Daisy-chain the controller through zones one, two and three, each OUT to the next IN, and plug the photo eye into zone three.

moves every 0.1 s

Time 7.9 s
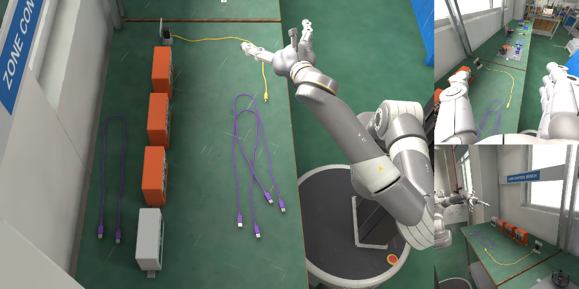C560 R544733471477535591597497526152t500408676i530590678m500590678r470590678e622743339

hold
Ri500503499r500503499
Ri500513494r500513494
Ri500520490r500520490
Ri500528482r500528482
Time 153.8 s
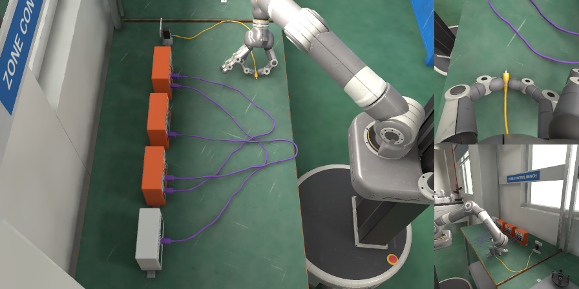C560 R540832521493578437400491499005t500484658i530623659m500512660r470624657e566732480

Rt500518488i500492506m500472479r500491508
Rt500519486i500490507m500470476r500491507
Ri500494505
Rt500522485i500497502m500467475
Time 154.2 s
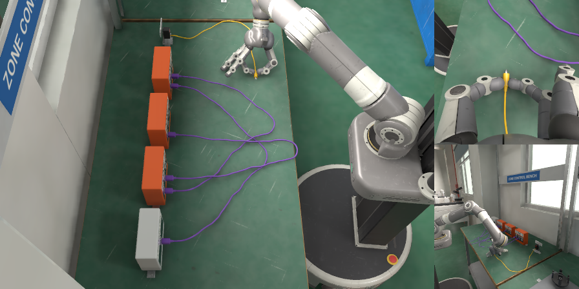C560 R539832521492578437401490499005t500484658i530609670m500512660r470621660e566732480

Rr500492506
R500500498
R498490494i500497502
R495479489500501499500
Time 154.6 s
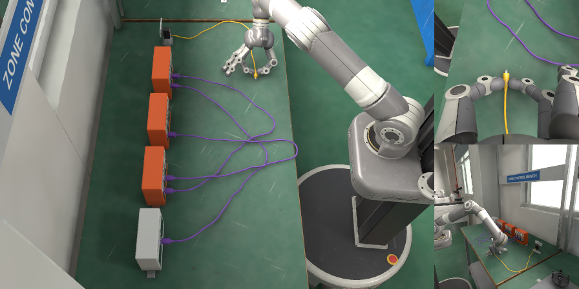C560 R539830520492578437400490500005t500484658i530608670m500512661r470617664e567730479

R489470482500503500500t500520486i500496502m500469476r500492505
R485469478500507502500t500517489i500496502m500473481r500492505e501476476
R481478479500512504500t500514491i500494503m500478485r500492505e499480474
R480489480500515505500t500511493i500493504m500483489r500492505e498484474
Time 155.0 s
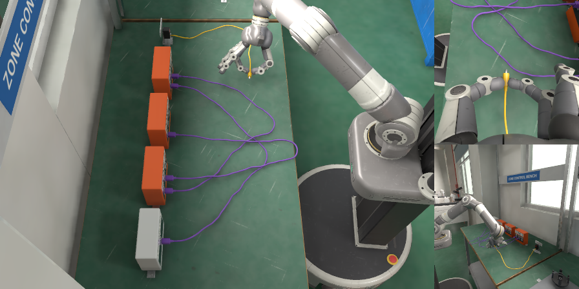C560 R531818511480577440402486514005t500484658i530602673m500512661r470607670e567720469

R480496481500516505500t500510494i500495503r500492505
R480499482501517506500t500513492i500497501m500480487r500492504
R480499482502518506500t500512493i500500499m500481488r500492504
R480499482503518505500t500514491i500501499m500478485
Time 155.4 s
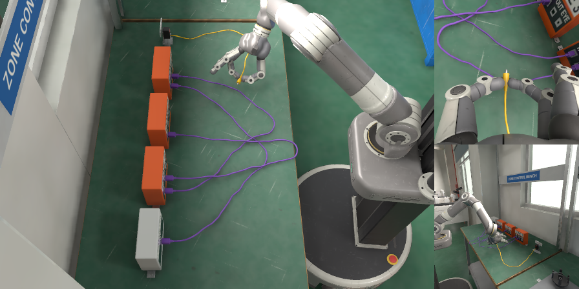C560 R522817503459576450411477539005t500484658i530598675m500512661r470597675e566714456

R480499482503517505500t500516490i500498500m500475483r500496502e495491463
R480500482503517505500t500518488i500496501m500472480
R480500482504517505500t500520487m500470477
R480499482504517505500t500521485m500467474
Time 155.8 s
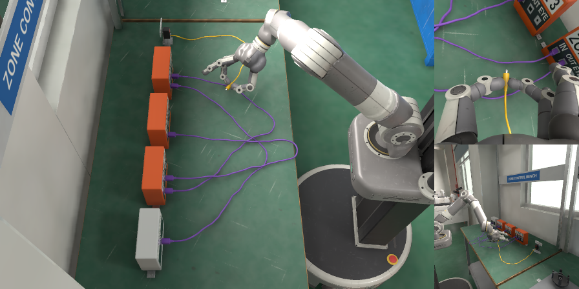C560 R512817495442574467426469559005t500484658i530594676m500512661r470595676e564711439

R480499482504517505500
R480500482505517504500e500501451
R480500482505518503500e501505446
R480500481505518503500e503507445
